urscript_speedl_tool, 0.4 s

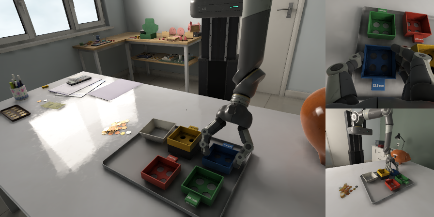R 153 475 527, -43 74 -52, -82 -7 57, 86, tips 0 -55 176, 30 38 177, 0 55 178, -30 53 178. Base. Camera 1269, -4 48 88, 100 8 0

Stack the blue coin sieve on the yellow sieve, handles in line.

speedl(in_tool([0.068, 0.028, -0.075, 0.00, 0.00, 0.00]), a=5)
rq_move(134)
set_thumb([0.000, -0.040, 0.006])
set_index([0.000, 0.021, 0.003])
set_middle([0.000, 0.025, 0.004])
set_ring([0.000, 0.023, 0.004])
set_base([0.000, 0.000, 0.000])
